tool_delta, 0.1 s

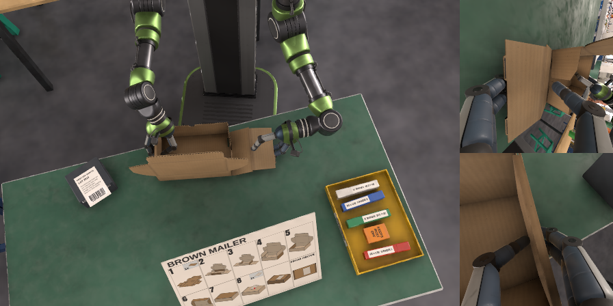R -304 1382 547, -22 87 -44, -97 -19 12, 8, tips 0 -18 141, 12 6 148, -12 8 149. L 49 1365 546, -73 65 -22, -66 -75 -2, 50, tips 0 34 146, 12 -33 146, -12 -33 146. Base. Camera 2210, -4 93 37, 100 4 0

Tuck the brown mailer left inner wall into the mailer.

R501495494504500497525t500483503i500517499m500517498 L500500500500500500501t500500500i500500500m500500500 B500500500
